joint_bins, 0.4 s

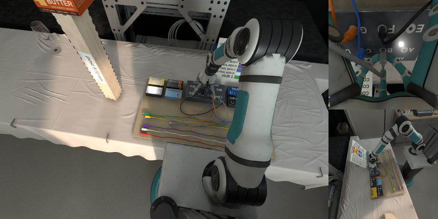R joints -5 42 102 -1 28 -30, 631 45 92, 14 0 -99, 81 57 11, 113, tips 0 -119 127, 112 -36 129, 10 9 144, -36 50 148, -12 -7 144. Torso joints 662. Base. Camera 6 198 869, 46 8 -88, 17 -99 0

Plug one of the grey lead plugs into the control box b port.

128 136 112 129 153 122 158 128 128 128 128 128 128 128 128 128 128 128 128 128 128 128 128 128 128 128
